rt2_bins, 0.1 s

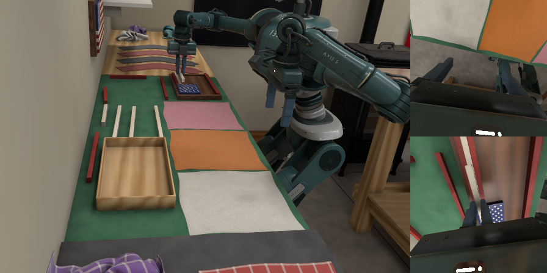R 386 -256 73, 0 0 -100, -100 -4 0, 11. L 219 420 172, 0 0 -100, 0 -100 0, 110. Base. Camera 582 1309 535, -18 -88 -43, -98 17 8

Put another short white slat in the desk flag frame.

0 123 117 128 128 128 127 236 128 128 128 128 128 128 0 128 128 128
